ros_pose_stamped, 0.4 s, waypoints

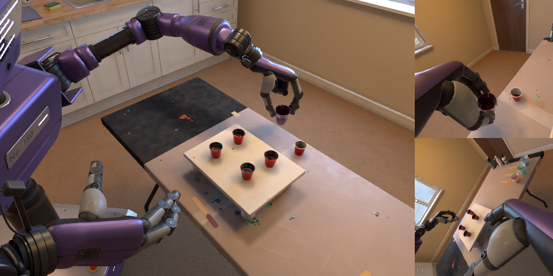R 648 -252 1060, -2 97 -26, 91 -9 -41, 168, tips 26 -19 216, 37 182 218, 7 183 219, -22 184 213, -49 181 180. L 1083 345 873, 17 -29 -94, -96 -24 -10, 49, tips 26 -44 217, 41 -121 219, 10 -118 219, -17 -75 98, -39 -73 89. Camera 869 -696 1617, -7 75 -66, 100 9 -1
right_pose: {position: {x: 0.6479, y: -0.2518, z: 1.0600}, orientation: {x: -0.666, y: -0.432, z: -0.322, w: 0.517}}
right_gripper: {position: 0.1680}
right_thumb: {thumb_x: 0.0262, thumb_y: -0.0185, thumb_z: 0.2162}
right_index: {index_x: 0.0369, index_y: 0.1823, index_z: 0.2183}
right_middle: {middle_x: 0.0069, middle_y: 0.1831, middle_z: 0.2193}
right_ring: {ring_x: -0.0219, ring_y: 0.1838, ring_z: 0.2128}
right_little: {little_x: -0.0491, little_y: 0.1807, little_z: 0.1800}
left_pose: {position: {x: 1.0831, y: 0.3451, z: 0.8726}, orientation: {x: 0.771, y: -0.612, z: 0.162, w: 0.062}}
left_gripper: {position: 0.0493}
left_thumb: {thumb_x: 0.0259, thumb_y: -0.0442, thumb_z: 0.2172}
left_index: {index_x: 0.0414, index_y: -0.1211, index_z: 0.2191}
left_middle: {middle_x: 0.0104, middle_y: -0.1182, middle_z: 0.2189}
left_ring: {ring_x: -0.0173, ring_y: -0.0750, ring_z: 0.0980}
left_little: {little_x: -0.0385, little_y: -0.0729, little_z: 0.0886}

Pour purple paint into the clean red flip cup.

right_pose: {position: {x: 0.6485, y: -0.2519, z: 1.0585}, orientation: {x: -0.668, y: -0.430, z: -0.322, w: 0.514}}
left_pose: {position: {x: 0.9973, y: 0.4010, z: 0.8652}, orientation: {x: 0.810, y: -0.557, z: 0.164, w: 0.075}}
left_gripper: {position: 0.0342}
left_thumb: {thumb_x: 0.0259, thumb_y: -0.0513, thumb_z: 0.2156}
left_index: {index_x: 0.0414, index_y: -0.1172, index_z: 0.2184}
left_middle: {middle_x: 0.0108, middle_y: -0.1158, middle_z: 0.2178}
left_ring: {ring_x: -0.0175, ring_y: -0.0754, ring_z: 0.0978}
left_little: {little_x: -0.0376, little_y: -0.0724, little_z: 0.0893}
